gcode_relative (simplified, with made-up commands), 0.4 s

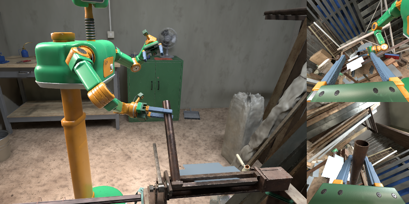R 445 -156 209, 99 -13 1, -8 -60 79, 36. L 335 103 409, 20 -94 -28, -92 -9 -38, 80. Camera 475 -911 554, -12 92 -36, 99 14 2

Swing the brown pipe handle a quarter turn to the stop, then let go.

T1 G91 G1 X-8.2 Y38.1 Z-49.3 A-12.8 B-3.8 C0.5 S0.2
T2 G91 G1 X0.0 Y4.4 Z-0.8 A-0.1 B0.1 C0.2 S80.0
